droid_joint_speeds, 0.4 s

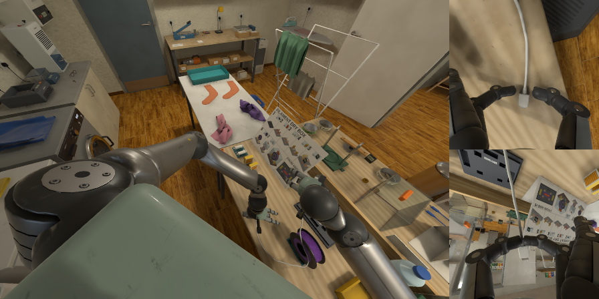R joints 24 30 -52 132 -11 -102 -23, 503 -105 316, 69 -12 -72, 7 99 -10, 0, tips 0 -13 129, 23 87 141, 0 5 131, -23 87 140. L joints 57 18 -107 89 -52 -31 89, 390 17 7, 6 -13 -99, -44 89 -14, 24, tips 0 22 128, 23 -103 129, 0 -20 130, -23 -101 131. Torso joints 914. Base. Camera 120 40 836, 53 34 -78, 53 -85 0

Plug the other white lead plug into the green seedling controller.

[0.00, 0.00, 0.01, -0.01, 0.00, 0.00, -0.01, 1.00, 0.000, 0.000, 0.000, 0.000, 0.000, 0.000, 0.000, 0.000, 0.000, 0.000, 0.000, 0.000, -0.02, -0.02, -0.01, -0.06, 0.04, 0.01, -0.05, 0.81, 0.000, 0.000, 0.000, 0.000, 0.000, 0.000, 0.000, 0.000, 0.000, 0.000, 0.000, 0.000, 0.000, 0.000, 0.000, 0.000]
